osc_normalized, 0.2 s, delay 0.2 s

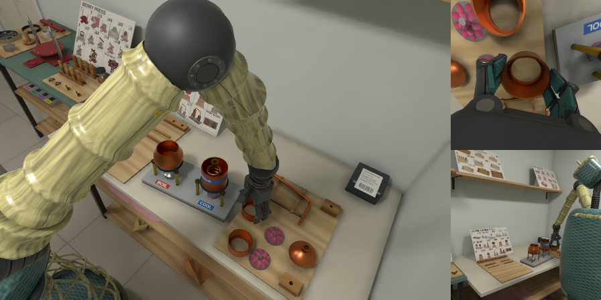R 560 -573 87, 1 0 -100, 57 82 1, 78. Base. Camera 30 -694 913, 63 28 -72, 46 -89 5

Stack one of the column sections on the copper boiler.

[0.004, 0.028, 0.294, 0.000, 0.000, 0.000, -0.21, 0.000, 0.000, 0.000]
